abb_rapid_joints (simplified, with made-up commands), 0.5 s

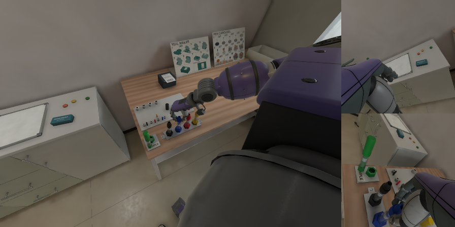R joints 93 97 -111 126 59 -29 16, 325 -339 106, -6 -4 -100, 90 42 -7, 16, tips 15 30 124, 24 61 125, 7 62 125, -11 43 55. L joints 95 60 -38 117 73 -106 44, 447 265 445, 0 0 -100, -100 0 0, 96, tips 15 12 123, 21 -106 124, 4 -106 125, -13 -107 122. Torso joints 497. Base. Head -45 50. Camera 103 -54 578, 45 -45 -77, -71 -71 0
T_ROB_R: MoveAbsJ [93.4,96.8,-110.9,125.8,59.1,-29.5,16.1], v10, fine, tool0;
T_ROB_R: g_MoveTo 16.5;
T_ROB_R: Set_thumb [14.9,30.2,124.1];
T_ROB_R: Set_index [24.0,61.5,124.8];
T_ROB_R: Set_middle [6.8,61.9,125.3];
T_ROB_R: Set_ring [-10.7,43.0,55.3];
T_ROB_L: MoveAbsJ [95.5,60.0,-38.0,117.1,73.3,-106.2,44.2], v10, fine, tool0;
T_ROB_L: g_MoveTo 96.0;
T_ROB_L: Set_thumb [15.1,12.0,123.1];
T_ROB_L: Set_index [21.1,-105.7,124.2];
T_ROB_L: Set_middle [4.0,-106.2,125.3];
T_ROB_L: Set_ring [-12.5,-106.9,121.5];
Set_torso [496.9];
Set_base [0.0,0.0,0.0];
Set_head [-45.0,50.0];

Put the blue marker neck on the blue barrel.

T_ROB_R: MoveAbsJ [93.5,98.6,-112.8,125.8,57.6,-23.8,15.9], v20, fine, tool0;
T_ROB_R: g_MoveTo 1.8;
T_ROB_R: Set_thumb [17.4,49.2,118.1];
T_ROB_R: Set_index [22.4,53.5,122.1];
T_ROB_R: Set_middle [6.1,51.8,121.2];
T_ROB_R: Set_ring [-10.2,42.6,55.7];
T_ROB_L: MoveAbsJ [96.3,59.9,-37.8,117.0,73.5,-106.7,44.3], v10, fine, tool0;
Set_torso [494.4];
